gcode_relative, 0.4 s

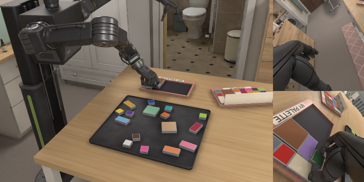R 483 1 865, 0 0 -100, 98 -19 0, 13, tips 14 21 91, 14 57 92, 5 38 53, -9 36 47, -18 35 42. L 539 359 1092, 0 0 -100, -98 -20 0, 81, tips 13 10 103, 18 -89 104, 3 -90 105, -11 -90 102, -24 -88 86. Base. Camera 704 -1089 1496, -22 83 -50, 97 23 -5

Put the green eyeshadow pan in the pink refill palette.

T1 G91 G1 X0.0 Y0.0 Z0.0 A0.0 B0.0 C0.0 S14.8
T1 M100 (thumb) -0.7 -7.5 2.0
T1 M100 (index) -1.2 8.4 2.7
